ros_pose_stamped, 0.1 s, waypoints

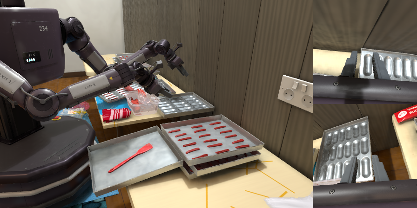R 517 327 138, 44 67 -59, 68 -68 -27, 28. L 486 666 144, 53 38 -76, 69 -71 13, 28. Camera 868 -559 481, -39 84 -38, 91 42 0
right_pose: {position: {x: 0.5167, y: 0.3273, z: 0.1382}, orientation: {x: -0.846, y: -0.282, z: -0.356, w: 0.279}}
right_gripper: {position: 0.0278}
left_pose: {position: {x: 0.4859, y: 0.6658, z: 0.1445}, orientation: {x: -0.860, y: -0.375, z: -0.339, w: 0.072}}
left_gripper: {position: 0.0284}

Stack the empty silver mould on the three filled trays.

right_pose: {position: {x: 0.5159, y: 0.3277, z: 0.1185}, orientation: {x: -0.846, y: -0.282, z: -0.356, w: 0.280}}
left_pose: {position: {x: 0.4850, y: 0.6661, z: 0.1235}, orientation: {x: -0.859, y: -0.375, z: -0.340, w: 0.072}}
